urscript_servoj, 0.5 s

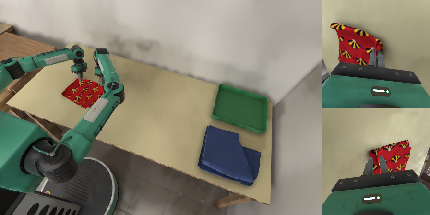R joints 80 2 -89 46 -82 100 -45, 665 5 53, -38 -1 -92, -92 -1 38, 20. L joints 73 25 -80 63 89 -102 -51, 657 189 20, -37 0 -93, 93 0 -37, 3. Torso joints 600. Base. Camera 27 -628 1006, 52 16 -84, 34 -94 4
servoj([1.4010, 0.0275, -1.5539, 0.8075, -1.4328, 1.7392, -0.7902]) # right
rq_move(209) # right
servoj([1.2740, 0.4307, -1.4044, 1.1027, 1.5452, -1.7786, -0.8919]) # left
rq_move(248) # left
set_torso([0.600])
set_base([0.000, 0.000, 0.0000])

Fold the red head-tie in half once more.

servoj([1.4421, 0.2062, -1.5532, 1.1860, -1.4964, 1.6494, -0.7108]) # right
rq_move(129) # right
servoj([1.2741, 0.4306, -1.4043, 1.1019, 1.5458, -1.7794, -0.8924]) # left
rq_move(252) # left
set_base([0.000, 0.000, -0.0001])
